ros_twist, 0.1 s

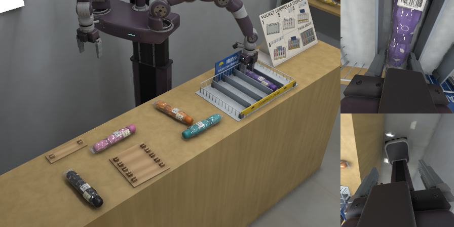R 346 -39 1209, 0 0 -100, 0 -100 0, 94. L -173 594 980, 0 1 -100, 93 -38 0, 53. Base. Camera 1730 1142 2277, -68 -37 -63, -47 88 -1

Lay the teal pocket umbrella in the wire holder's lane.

right_twist: {linear: {x: 0.000, y: 0.000, z: 0.000}, angular: {x: 0.00, y: 0.00, z: 0.00}}
right_gripper: {position: 0.094}
left_twist: {linear: {x: -0.001, y: 0.003, z: 0.138}, angular: {x: 0.00, y: 0.00, z: 0.00}}
left_gripper: {position: 0.053}
cmd_vel: {linear: {x: 0.000, y: 0.000}, angular: {z: 0.00}}
